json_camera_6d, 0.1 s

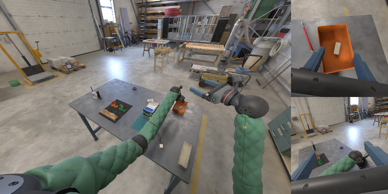R 292 -61 518, -50 -47 72, 85 -40 34, 110. L 353 31 981, 50 37 78, 61 49 -62, 65. Camera 775, 0 -79 -61
{"right": {"position": [0.292, -0.061, 0.518], "rotation": [-0.131, -0.787, -0.603, 0.853, -0.399, 0.336], "gripper": 0.110}, "left": {"position": [0.353, 0.031, 0.981], "rotation": [0.614, -0.789, -0.012, 0.613, 0.487, -0.622], "gripper": 0.065}}

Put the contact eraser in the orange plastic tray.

{"done": true}
